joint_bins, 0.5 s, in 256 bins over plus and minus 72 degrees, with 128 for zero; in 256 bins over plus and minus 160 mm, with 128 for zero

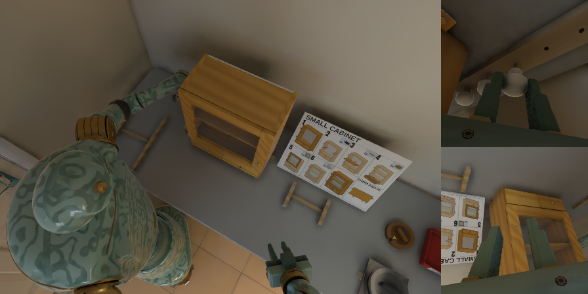R joints 66 34 -28 85 138 -128 0, 535 -190 329, 2 66 -75, -100 5 2, 30. L joints 0 44 20 97 71 -94 20, 424 553 72, 40 10 -91, -4 99 10, 28. Torso joints 358. Base. Camera 363 -218 1181, 8 41 -91, 98 -20 -1

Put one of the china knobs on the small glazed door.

128 128 128 128 128 128 128 69 83 115 120 185 63 118 142 0 128 128 128 128
